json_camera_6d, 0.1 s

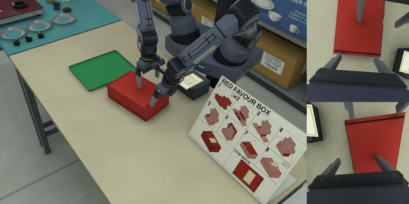R -23 -103 1543, -1 77 64, -69 46 -56, 110. L 30 -19 1454, -29 52 80, 66 -50 56, 100. Base. Camera 1052, 1 -75 -67
{"right": {"position": [-0.023, -0.103, 1.543], "rotation": [0.724, 0.451, -0.521, -0.689, 0.459, -0.561], "gripper": 0.110}, "left": {"position": [0.030, -0.019, 1.454], "rotation": [-0.691, -0.693, 0.205, 0.663, -0.495, 0.561], "gripper": 0.100}, "base": [0.000, 0.000, 0.000]}

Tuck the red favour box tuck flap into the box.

{"right": {"position": [-0.010, -0.130, 1.522], "rotation": [0.626, 0.431, -0.650, -0.769, 0.480, -0.422], "gripper": 0.070}, "left": {"position": [0.041, -0.056, 1.436], "rotation": [-0.712, -0.641, 0.285, 0.663, -0.482, 0.573], "gripper": 0.060}, "base": [0.000, 0.000, 0.000]}
